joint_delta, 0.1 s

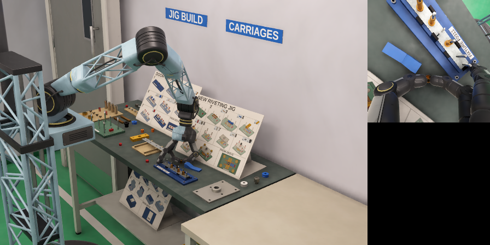R joints 60 58 48 115 -65 55 -105, 539 -250 10, -22 -8 -97, -70 71 10, 5, tips 0 -16 157, 30 101 173, 0 12 160, -30 105 172. Torso joints 529. Base. Camera -753 -1840 1011, 59 72 -36, 77 -64 0

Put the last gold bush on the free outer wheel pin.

R501486505508503500504495t500504498i500495502m500492496r500495502 B500500500
